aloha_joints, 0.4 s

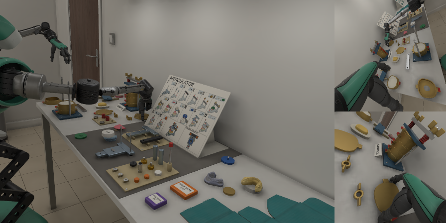R joints 93 48 -76 42 111 -63 -56, 688 -413 13, 2 -1 -100, 76 65 1, 96, tips 15 -11 123, 24 105 125, 6 106 125, -10 40 66, -22 39 59. L joints 126 44 -92 67 128 -84 -47, 597 190 262, -1 0 -100, -25 97 0, 96, tips 15 12 123, 24 -106 124, 6 -106 125, -10 -41 66, -21 -39 59. Torso joints 154. Base. Camera -455 -1295 513, 81 50 -31, 55 -84 6
[2.204, 0.761, -1.603, 1.178, 2.234, -1.466, -0.816, 1.00, 0.015, 0.012, 0.123, 0.024, -0.106, 0.124, 0.006, -0.106, 0.125, -0.010, -0.041, 0.066, -0.021, -0.039, 0.059, 1.618, 0.841, -1.334, 0.726, 1.933, -1.099, -0.982, 1.00, 0.015, -0.011, 0.123, 0.024, 0.105, 0.125, 0.006, 0.106, 0.125, -0.010, 0.040, 0.066, -0.022, 0.039, 0.059, 0.154, 0.000, 0.000, 0.000]

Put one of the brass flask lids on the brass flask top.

[2.204, 0.759, -1.603, 1.175, 2.233, -1.466, -0.816, 1.00, 0.015, 0.012, 0.123, 0.024, -0.106, 0.125, 0.006, -0.106, 0.125, -0.010, -0.041, 0.066, -0.021, -0.039, 0.059, 1.620, 0.834, -1.337, 0.716, 1.928, -1.103, -0.981, 0.89, 0.015, -0.002, 0.124, 0.024, 0.100, 0.126, 0.006, 0.100, 0.125, -0.010, 0.040, 0.065, -0.022, 0.039, 0.059, 0.154, 0.000, 0.000, 0.000]
